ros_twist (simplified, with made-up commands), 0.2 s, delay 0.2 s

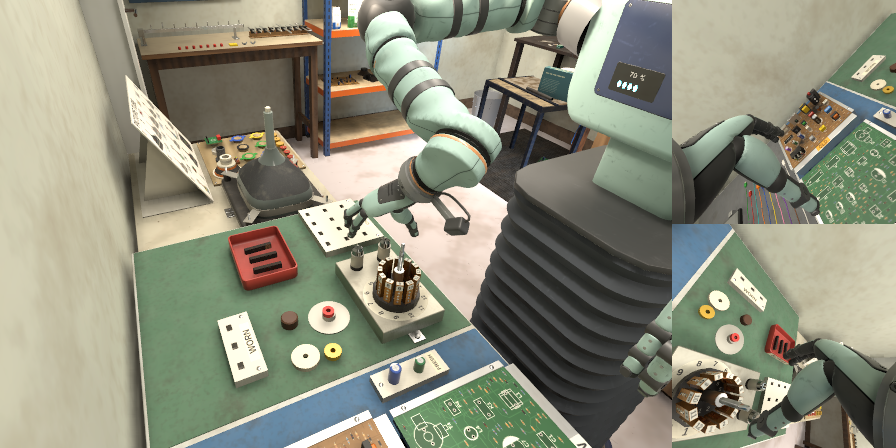R 422 -126 175, -28 -28 -92, 83 -55 -9, 81, tips 13 -10 103, 20 89 104, 5 90 105. L 397 244 316, 0 0 -100, -100 0 0, 81, tips 13 10 103, 18 -89 104, 3 -90 105. Base. Camera 715 301 562, -36 -72 -59, -90 43 2

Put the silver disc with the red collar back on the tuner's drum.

right_twist: {linear: {x: 0.041, y: -0.002, z: 0.023}, angular: {x: 0.16, y: -0.10, z: 0.88}}
right_gripper: {position: 0.062}
right_thumb: {thumb_x: 0.000, thumb_y: 0.064, thumb_z: 0.003}
right_index: {index_x: 0.000, index_y: -0.058, index_z: 0.003}
right_middle: {middle_x: 0.000, middle_y: -0.047, middle_z: 0.000}
left_twist: {linear: {x: 0.000, y: 0.000, z: 0.000}, angular: {x: 0.00, y: 0.00, z: 0.00}}
left_gripper: {position: 0.081}
left_thumb: {thumb_x: 0.000, thumb_y: 0.000, thumb_z: 0.000}
left_index: {index_x: 0.000, index_y: 0.000, index_z: 0.000}
left_middle: {middle_x: 0.000, middle_y: 0.000, middle_z: 0.000}
cmd_vel: {linear: {x: 0.000, y: 0.000}, angular: {z: 0.00}}
